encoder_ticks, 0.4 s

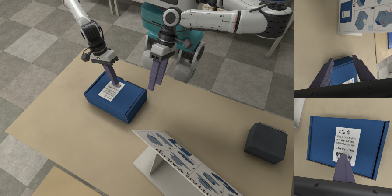R joints 92 26 -98 91 -84 64 -118, 500 -20 93, 7 31 -95, 5 -95 -31, 0. L joints 110 51 -102 128 -108 79 -8, 475 193 192, 50 2 -87, 86 5 50, 60. Torso joints 343. Base. Camera 875 469 823, -43 -35 -83, -56 83 -6
3100,2347,927,3088,1093,2781,702,0,3299,2634,887,3501,823,2951,1952,60,343,0,0,2048

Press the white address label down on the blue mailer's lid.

3086,2343,923,3079,1086,2772,696,0,3298,2632,886,3498,821,2951,1951,60,342,0,0,2048
